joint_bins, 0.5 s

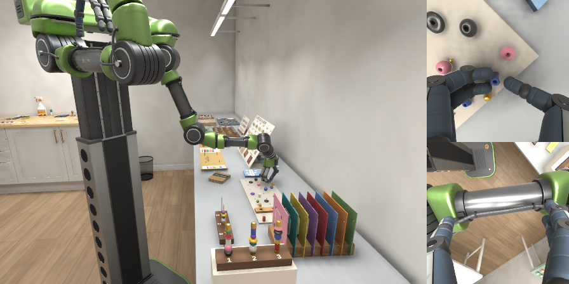R joints -2 78 129 -2 113 1, 267 -210 1560, 0 0 -100, 100 0 0, 126, tips 0 -75 146, 12 74 147, -12 74 147. L joints 33 14 75 -28 -63 -129, 487 534 875, -1 -5 -100, 22 97 -5, 14, tips 0 16 129, 12 -15 131, -12 -15 131. Torso joints 762. Base. Camera 983 -590 1437, -59 76 -27, 79 61 -1

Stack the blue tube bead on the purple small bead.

128 128 128 128 128 128 255 128 128 128 128 128 128 128 128 128 128 128 128 128 128 128 0 128 123 128 128 134 128 128 134 128 128 128 128 128
